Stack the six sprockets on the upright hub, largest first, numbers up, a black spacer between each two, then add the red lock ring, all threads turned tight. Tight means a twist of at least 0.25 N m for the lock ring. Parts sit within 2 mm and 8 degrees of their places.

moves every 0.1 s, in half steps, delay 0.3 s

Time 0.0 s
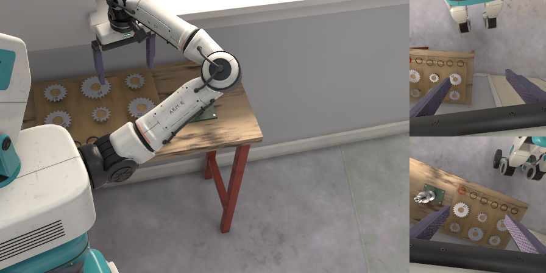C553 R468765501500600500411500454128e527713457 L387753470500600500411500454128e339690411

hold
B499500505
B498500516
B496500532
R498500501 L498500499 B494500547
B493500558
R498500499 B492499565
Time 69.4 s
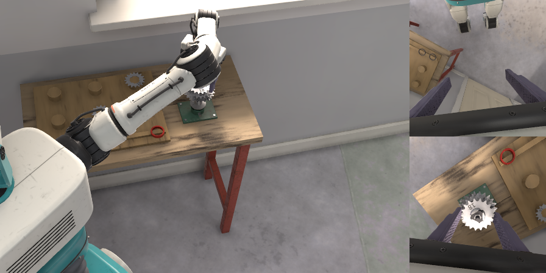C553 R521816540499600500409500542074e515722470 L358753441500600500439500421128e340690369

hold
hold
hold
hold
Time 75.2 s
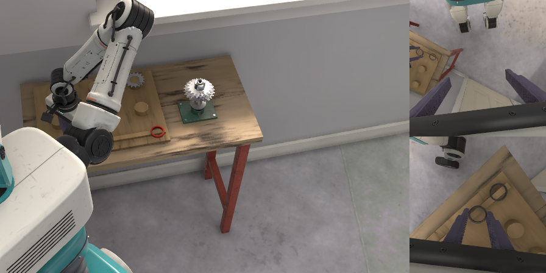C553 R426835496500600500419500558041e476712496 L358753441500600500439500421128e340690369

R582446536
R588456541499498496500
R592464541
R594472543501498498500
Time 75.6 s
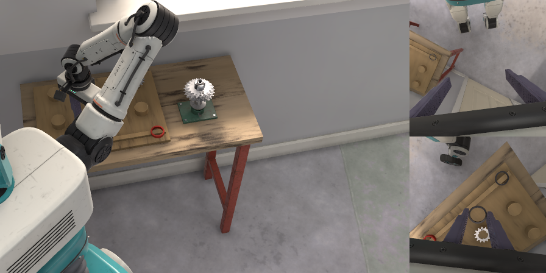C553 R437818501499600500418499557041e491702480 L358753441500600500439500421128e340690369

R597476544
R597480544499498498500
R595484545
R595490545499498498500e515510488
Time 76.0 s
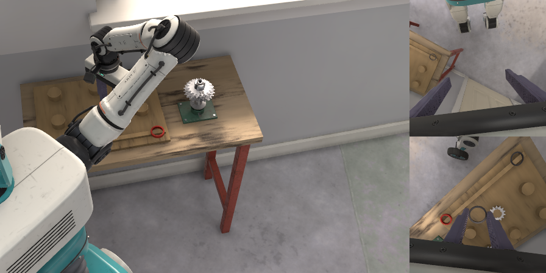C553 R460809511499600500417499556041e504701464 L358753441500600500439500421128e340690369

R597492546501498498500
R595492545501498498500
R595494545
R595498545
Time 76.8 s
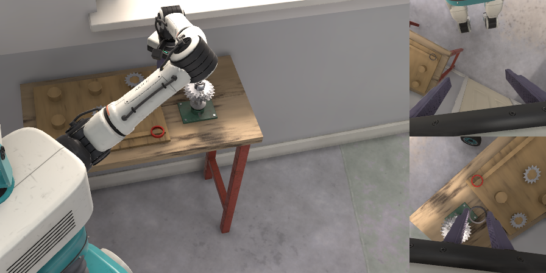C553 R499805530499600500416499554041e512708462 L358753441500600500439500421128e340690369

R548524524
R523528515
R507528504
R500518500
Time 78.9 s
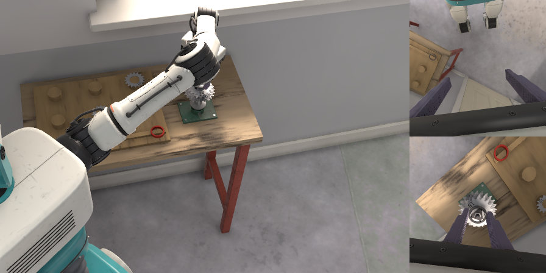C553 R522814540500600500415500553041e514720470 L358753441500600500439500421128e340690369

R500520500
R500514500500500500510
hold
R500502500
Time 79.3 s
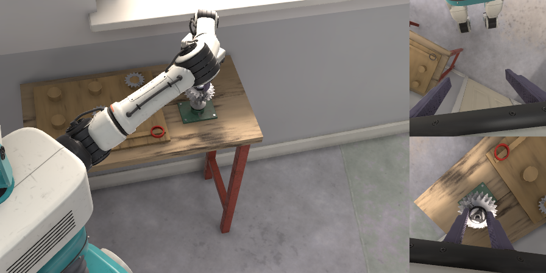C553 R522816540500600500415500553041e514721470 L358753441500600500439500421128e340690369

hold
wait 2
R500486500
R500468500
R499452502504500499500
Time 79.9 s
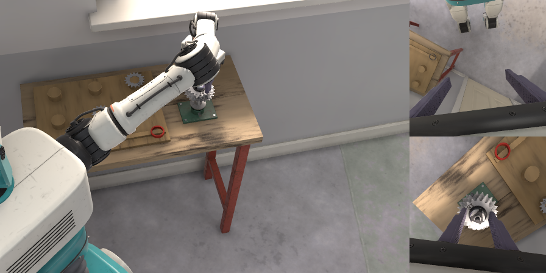C553 R522818540500600500415500553051e514721471 L358753441500600500439500421128e340690369

R493448504507498496537
R472460510509494494500
R443476518509490494500
R418490524509486495500
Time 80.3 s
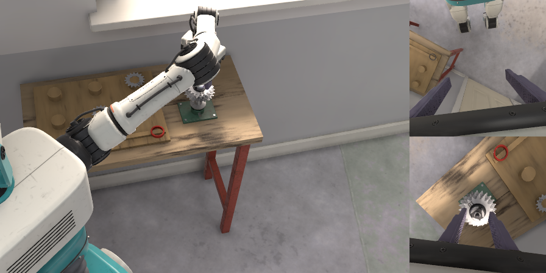C553 R521811540500600501415500553051e514719469 L358753441500600500439500421128e340690369

R405498530510480497500
R398504530506476498500
R396508530502474499500
R399518532500472500500
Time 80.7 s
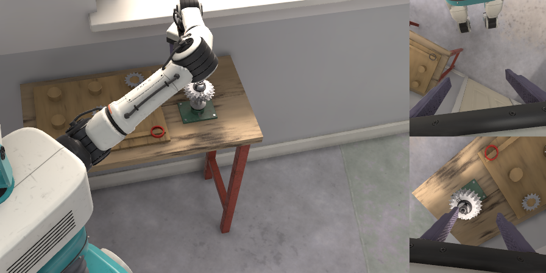C553 R510805544505600509412500547088e512713467 L358753441500600500439500421128e340690369

R403530532500472500500
R412544534501474502500
R423558535501476502500
R440574537501478502500
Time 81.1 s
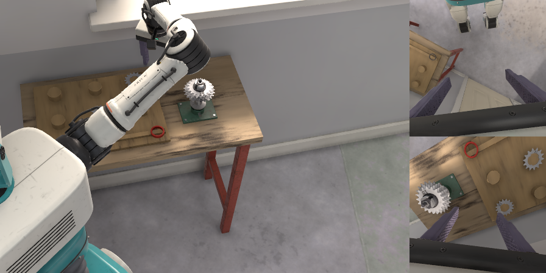C553 R487807551504599512404501529088e508715476 L358753441500600500439500421128e340690369

R457580534501482502500
R478564525502488499500
R492542515502494499500
R498518507
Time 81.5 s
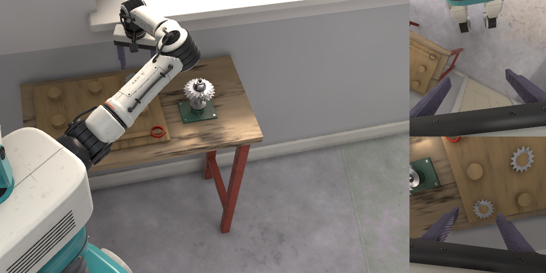C553 R470820558501599512401500510088e503728488 L358753441500600500439500421128e340690369

hold
R502500499
hold
R500502500
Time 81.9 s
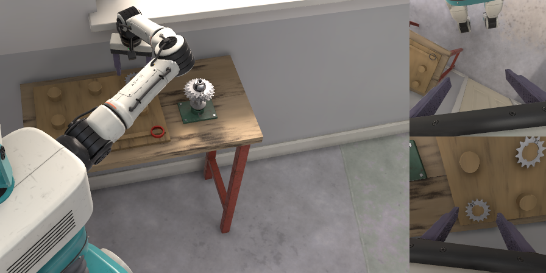C553 R467830562501599512400500504088e501737492 L358753441500600500439500421128e340690369

R499512502
R499524504500498500500
R500538508
R498544509
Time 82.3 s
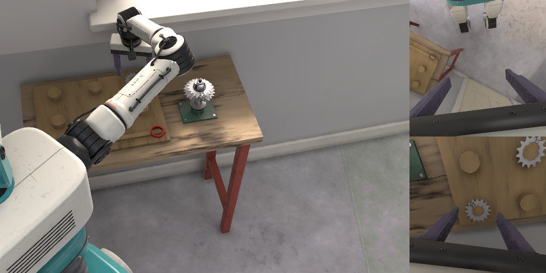C553 R467830562501599512400500505088e501737492 L358753441500600500439500421128e340690369

R500534508
R499518504
hold
R500502500
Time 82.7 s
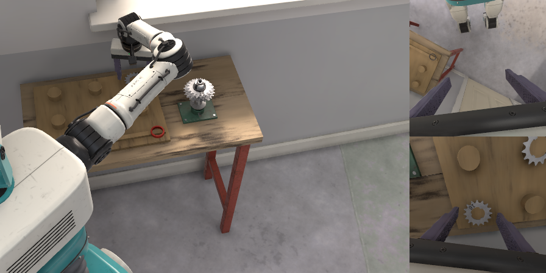C553 R467838564500599512400500504088e499742494 L358753441500600500439500421128e340690369

hold
R500500500500500500465
hold
hold
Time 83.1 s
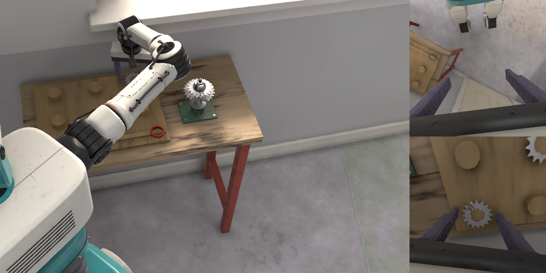C553 R467840564500599512400500504088e499744495 L358753441500600500439500421128e340690369

hold
hold
hold
hold
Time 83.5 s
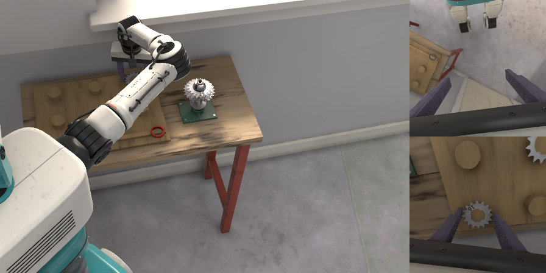C553 R467840564501599512400500504067e499744495 L358753441500600500439500421128e340690369

hold
R501484498
R504464493
R512438484
R521418478500502500500
R534410472500508500500
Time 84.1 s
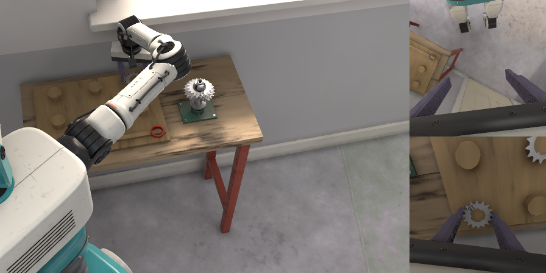C553 R467838564501599512400500504065e500741494 L358753441500600500439500421128e340690369

R547414467498514501500
R561424465498520501500
R575438463498526501500
R588454464498530501500
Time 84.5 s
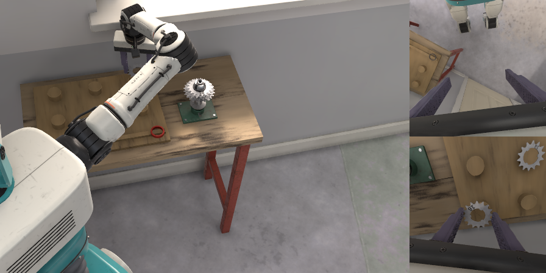C553 R472823559501599513400500506065e503728488 L358753441500600500439500421128e340690369

R594468464498530501500
R598480465498530501500
R601490467499530498500
R601496468499526498500
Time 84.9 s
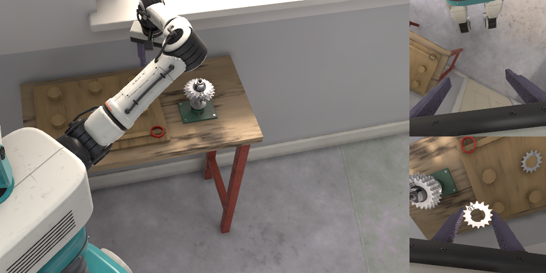C553 R488808551503599512403499525065e507715476 L358753441500600500439500421128e340690369

R595502470499520498500
R574512476499512498500
R550522484
R525528493
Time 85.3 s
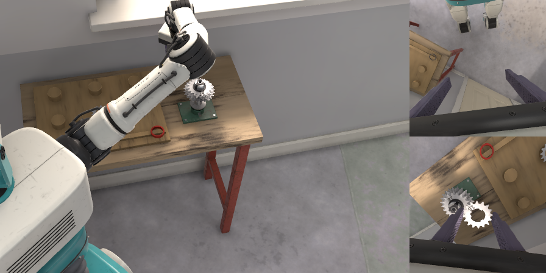C553 R510806544505599511411499546065e511711466 L358753441500600500439500421128e340690369

R508528498
R500518500500500500500
hold
hold
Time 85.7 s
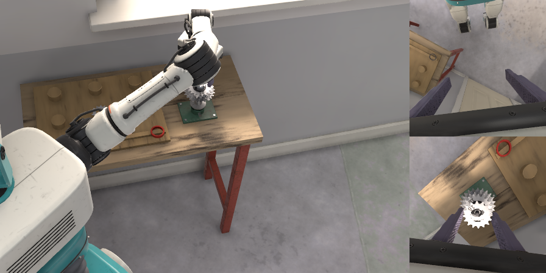C553 R522810540506599511414500550065e514713464 L358753441500600500439500421128e340690369

hold
R500502500
R500504500
R500506500
hold
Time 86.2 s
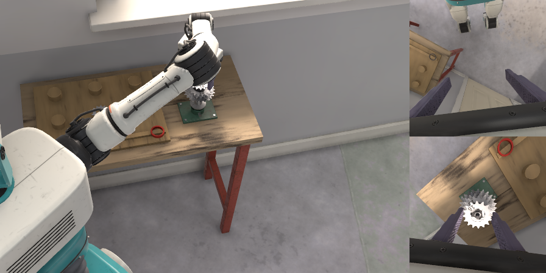C553 R522812540506599511414500550065e514714464 L358753441500600500439500421128e340690369

R500504500
R498504499
R498504499
R500504500
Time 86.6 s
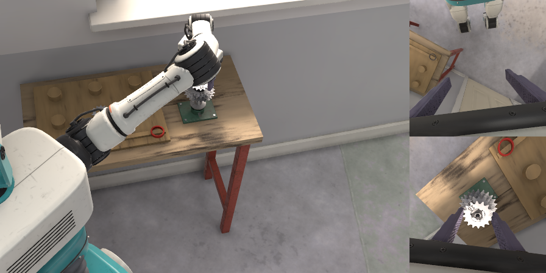C553 R522813540506599511414500550065e514714465 L358753441500600500439500421128e340690369

R500504500
hold
hold
R500500500
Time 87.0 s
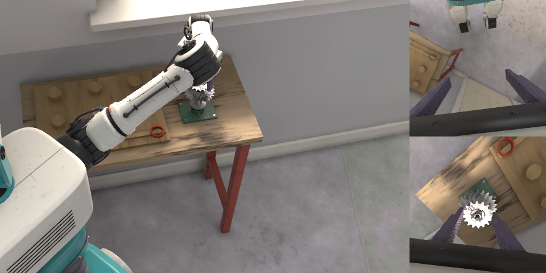C553 R522814540506599511414500550065e514714465 L358753441500600500439500421128e340690369

hold
R500508500
R500516500
R500516500
R500510500500500500511
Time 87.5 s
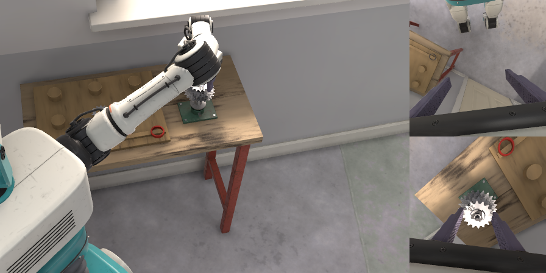C553 R522815540506599511414500550065e514715465 L358753441500600500439500421128e340690369

R500504500
hold
hold
hold
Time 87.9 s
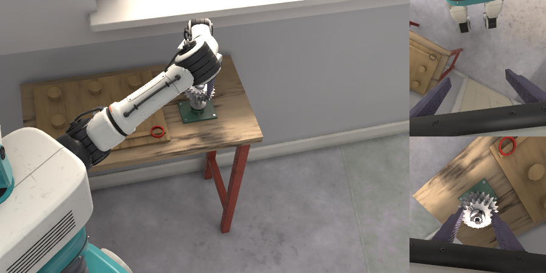C553 R522817540506599511414500550065e514716466 L358753441500600500439500421128e340690369

hold
R500498500498500501500
R500494500489500507500
R500490500480500512500
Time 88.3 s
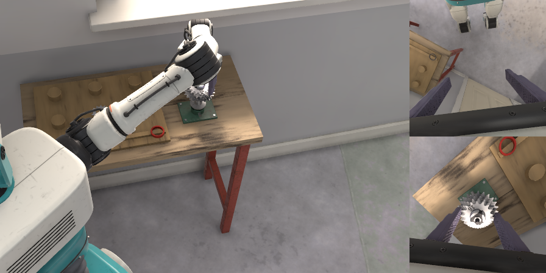C553 R522818540506599511414500550076e514716466 L358753441500600500439500421128e340690369

R500492500484500509500
hold
hold
R500500500
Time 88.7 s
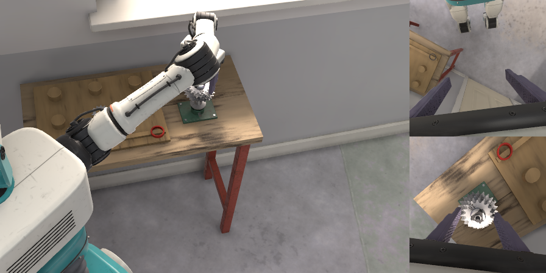C553 R522816540501600501414500550076e514719469 L358753441500600500439500421128e340690369

R501498502
R501484502
R500468500
R497458497
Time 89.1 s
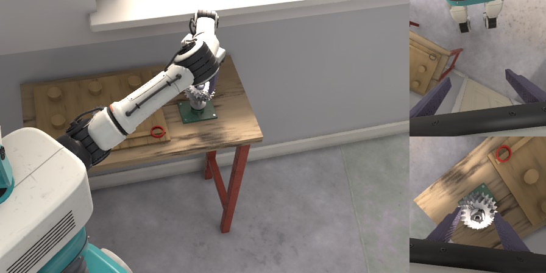C553 R521816540500600500414500550076e514720471 L358753441500600500439500421128e340690369

R486456493
R460468482
R432484471500498500480
R415492463500492500500
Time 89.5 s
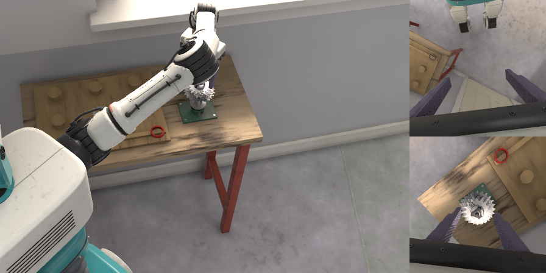C553 R520807539500600500414500550076e513716468 L358753441500600500439500421128e340690369

R406498457499488502500
R401502456499486502500
R401502456501484502500
R401502456501482502500
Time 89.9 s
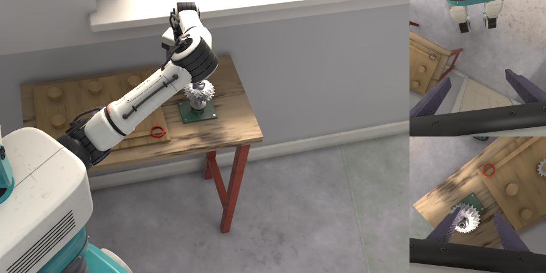C553 R505805533501600500412501547076e512710464 L358753441500600500439500421128e340690369

R401504456498478501500
R401506456498478501500
R401506456499478502500
R403506456499476502500
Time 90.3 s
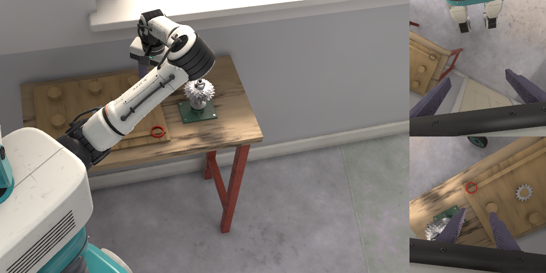C553 R483806523501600501406500535056e510705461 L358753441500600500439500421128e340690369

R401510456499476502500e479496530
R402512458499476502500
R404514458499476502500
R404518458501476502500
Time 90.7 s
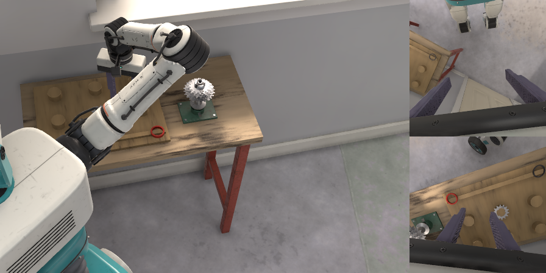C553 R462807513501600500402501517056e507703464 L358753441500600500439500421128e340690369

R403520456501478502500
R404524458499478502500e453532571
R406530459498478501500e444540577
R416536465501482502500e443552573
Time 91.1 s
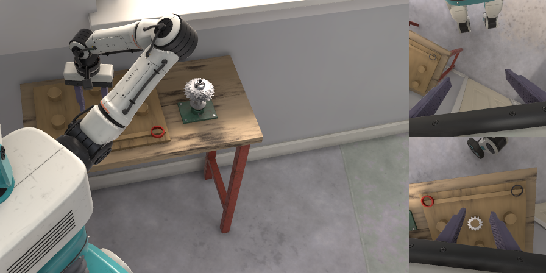C553 R440810504501600501400501499056e500705475 L358753441500600500439500421128e340690369

R426538470501486502500e433532559
R433548473501486502500e411502545
R437564475501486502500e396500538
R454566481499490502500e415508529
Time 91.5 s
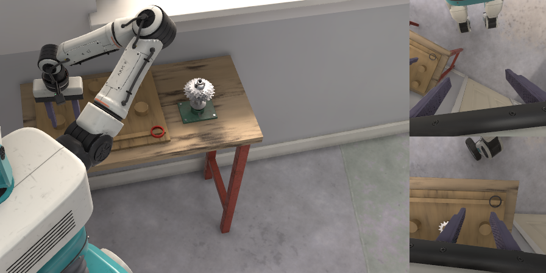C553 R421817495501600500401501484056e488714491 L358753441500600500439500421128e340690369

R477554492499494502500e449512518
R491532498499496504500e480512510
R498512501
hold
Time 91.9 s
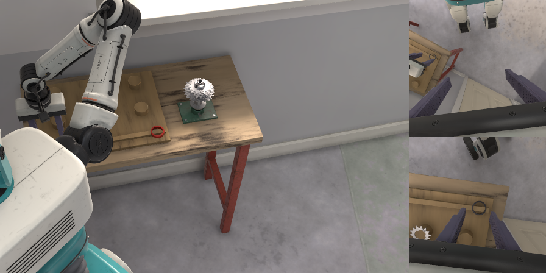C553 R409831490501600500403501475056e464715501 L358753441500600500439500421128e340691369

R501502502
hold
hold
hold
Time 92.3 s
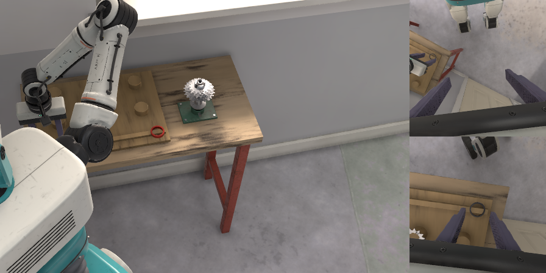C553 R409833490500600500403500475056e464716502 L358753441500600500439500421128e340690369

R501510502
R501524502
R500538500
R500544500
R500534500
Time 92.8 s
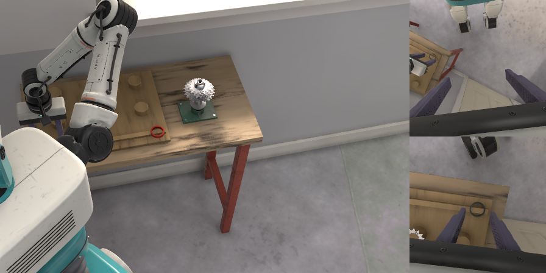C553 R409834490500600500403500475056e464716502 L358753441500600500439500421128e340690369

R500518500
hold
hold
R500500500500500500472
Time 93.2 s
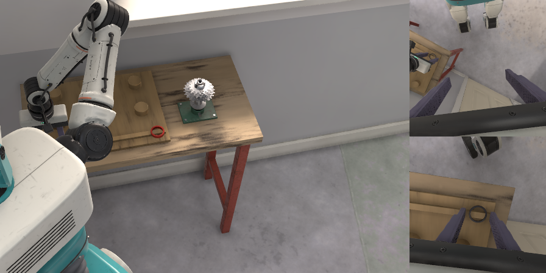C553 R409842490500600500403500475056e459720504 L358753441500600500439500421128e340690369

hold
hold
hold
hold
hold
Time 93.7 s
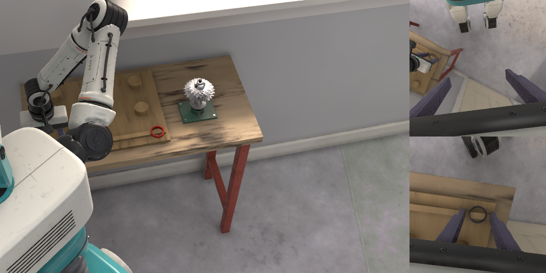C553 R409843490500600500403500475044e458720504 L358753441500600500439500421128e340690369

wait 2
R500484500
R502464501
R512436507500502500500
R526418512499504498500
